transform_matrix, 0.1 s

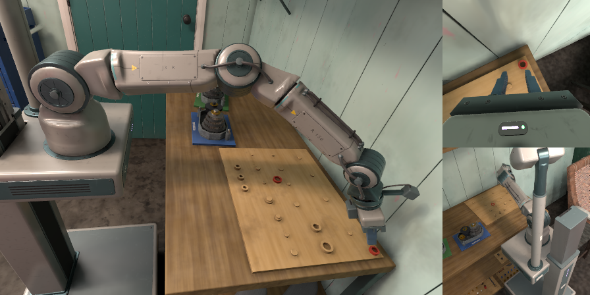R 797 -292 838, 45 -18 -88, -38 -93 0, 38. Base. Camera 262 -574 1341, 24 77 -59, 97 -19 15
matrix: 0.811 -0.379 0.447 0.797 -0.332 -0.926 -0.182 -0.292 0.482 -0.001 -0.876 0.838; gripper: 0.038
base: 0.000 0.000 0.000

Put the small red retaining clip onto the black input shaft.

matrix: 0.793 -0.401 0.460 0.812 -0.350 -0.916 -0.196 -0.316 0.499 -0.006 -0.866 0.828
